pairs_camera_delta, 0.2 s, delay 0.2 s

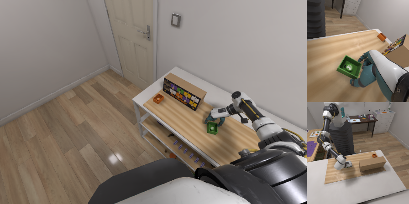R 388 144 790, -3 73 69, -97 -19 16, 43, tips 14 7 125, 15 87 125, 7 44 74, -10 40 66, -22 39 60. Base. Camera 745, 0 -62 -78

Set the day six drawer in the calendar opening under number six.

position x=+0 y=+0 z=+0 rotation rx=+0.1 ry=+0.1 rz=-0.1 grip=-9 thumb thumb_x=+0 thumb_y=+8 thumb_z=+0 index index_x=+0 index_y=-9 index_z=+0 middle middle_x=+0 middle_y=+0 middle_z=+0 ring ring_x=+0 ring_y=+0 ring_z=+0 little little_x=+0 little_y=+0 little_z=+0 | base forward=+0 left=+0 turn_left=+0.0
